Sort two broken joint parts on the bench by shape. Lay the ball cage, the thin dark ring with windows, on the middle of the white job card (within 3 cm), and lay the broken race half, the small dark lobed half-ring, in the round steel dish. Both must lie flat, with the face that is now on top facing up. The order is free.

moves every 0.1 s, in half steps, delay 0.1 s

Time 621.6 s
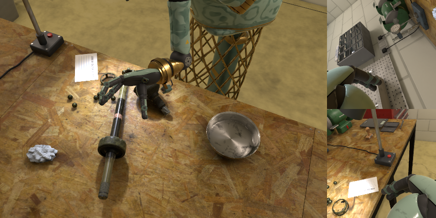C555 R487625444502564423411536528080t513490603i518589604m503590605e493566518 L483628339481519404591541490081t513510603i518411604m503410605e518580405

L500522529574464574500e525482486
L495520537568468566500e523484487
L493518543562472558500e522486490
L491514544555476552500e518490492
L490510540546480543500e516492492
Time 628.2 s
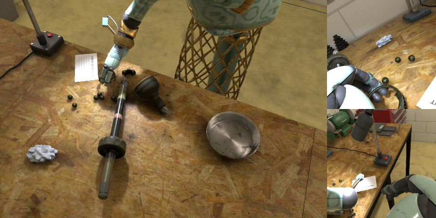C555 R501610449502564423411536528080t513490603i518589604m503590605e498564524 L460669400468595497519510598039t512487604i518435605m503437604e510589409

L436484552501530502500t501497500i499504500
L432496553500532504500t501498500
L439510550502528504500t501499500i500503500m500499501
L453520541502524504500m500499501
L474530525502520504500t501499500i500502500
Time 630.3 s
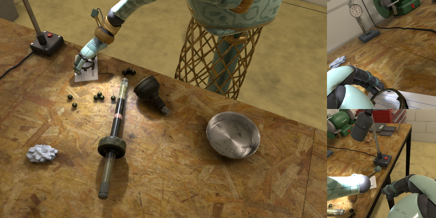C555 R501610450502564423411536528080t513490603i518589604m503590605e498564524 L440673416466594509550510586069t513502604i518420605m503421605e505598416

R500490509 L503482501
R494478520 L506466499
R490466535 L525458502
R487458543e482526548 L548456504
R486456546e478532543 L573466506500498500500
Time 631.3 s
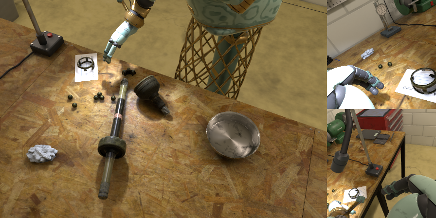C555 R495595466502564423411536528080t513490603i518589604m503590605e495573541 L467660418467594502539512591069t513502604i518420605m503420605e514580414

L579490503497474495500
L566492500498482496500
L552496498498490496500
L540500497
L522502496
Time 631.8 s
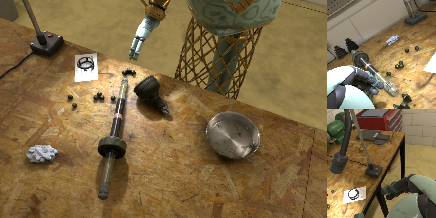C555 R494595466502564423411536528080t513490603i518589604m503590605e495573541 L485658418470595494523513596069t513502604i518420605m503420605e517574418

hold
hold
hold
hold
hold
R505498497
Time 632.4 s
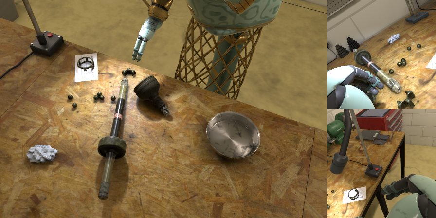C555 R494595466502564423411536528080t513490603i518589604m503590605e495573541 L486658418471595494523513596069t513502604i518420605m503420605e518574418

hold
hold
hold
L496506491t500491500i500509500m500508500
L487514482t500488500i500512500m500512500
L482522475t500488500i500512500m500512500
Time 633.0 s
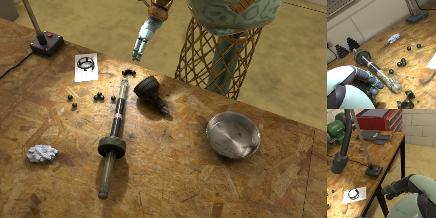C555 R495595466502564423411536528080t513490603i518589604m503590605e495573541 L486659417471595494523513596067t513500605i518421605m503421605e518574418

L479526474t500489500i500512500m500512500
L481530478t499500500i500501500m500501500
L488532483t500496500i500503500m500501500
L492530488t500499500i500503500m500503500
L497528493t500496500i500505500m500505500
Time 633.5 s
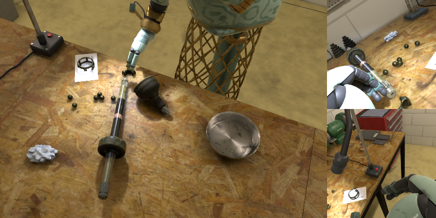C555 R494595466502564423411536528080t513490603i518589604m503590605e495573541 L480666411471596494523513596043t513489605i518434605m503433605e513581415

L500526496t500496500i500504500m500505500
L501522497t500499500i500501500m500501500
L501518497t500496499i500503499m500502499
L502514499t500497500i500501500m500501500
L504508500i500502500
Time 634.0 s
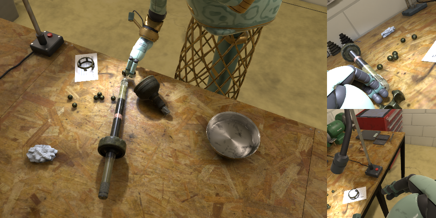C555 R494595466502564423411536528080t513490603i518589604m503590605e495573541 L479673410471595494523513596033t513484605i518439605m503438605e510586415

Lt500494499i500504500m500502500
Lt499500500i500499500m500500501
Lm500499500
Lm500499500
Lt500501500
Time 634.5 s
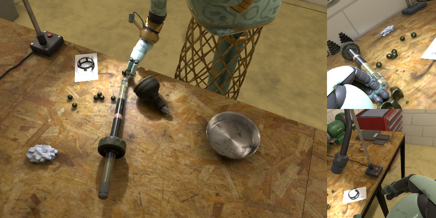C555 R494595466502564423411536528080t513490603i518589604m503590605e495573541 L479674410471595494523513596028t513481604i518441605m503439606e509587416

L502500499t500496500i500504500m500505500
R504500498
Li500504500m500505500
Lt500496500i500505500m500505500
Lt500496500m500505500
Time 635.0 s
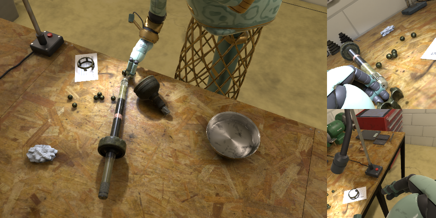C555 R494595466502564423411536528080t513490603i518589604m503590605e495573541 L479674410471595494523513596022t513478604i518443605m503444605e509587416

Li500505500m500505500
Lt500497500i500505500m500506500
Lt500496500i500505500m500506500
Li500505500m500506500
Lt500501500i500505500m500500499
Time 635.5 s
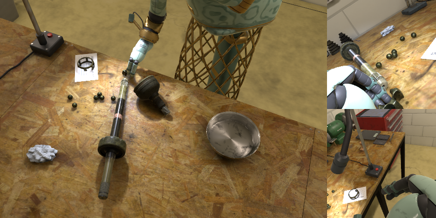C555 R494595466502564423411536528080t513490603i518589604m503590605e495573541 L479674410471595494523513596010t513474605i518451605m503451606e509587416

Li500505500
Li500505500
Lt500495499i500502499m500503499
Lt500490498i500504498m500505499
Lt501485495i500506496m500507498
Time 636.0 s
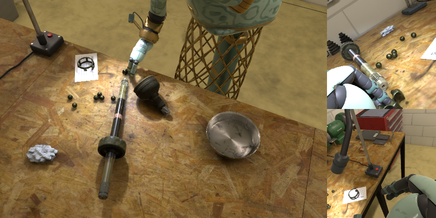C555 R494595466502564423411536528080t513490603i518589604m503590605e495573541 L479674410471595494523513596008t513474604i518456605m503451605e509587416

Lt501486496
L504490498i499507497
L504470498501498502500m501507497
L510446493501492502500
L519428485498482501500
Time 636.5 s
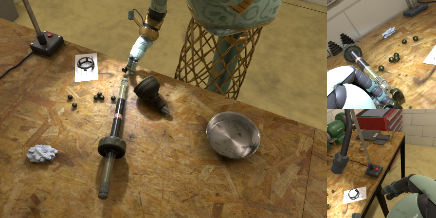C555 R494595466502564423411536528080t513490603i518589604m503590605e495573541 L479669410470595494522513597005t513471604i517457604m503452605e511585415

L535426471500472500500
L552434454500466500500
L561450446500464500500
L566466443500462500500
L566476443499462498500
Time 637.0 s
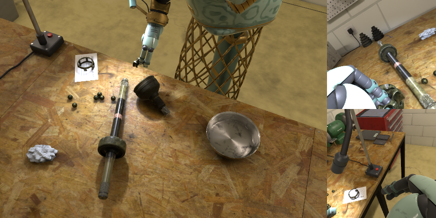C555 R495595466502564423411536528080t513490603i518589604m503590605e495573541 L491652399473595486494513599005t513471604i517457604m504452605e525570410

L564484444499462498500i500505498
L565490446497462499500
L564494448498462501500
L564496448498462501500
L564498448499462498500
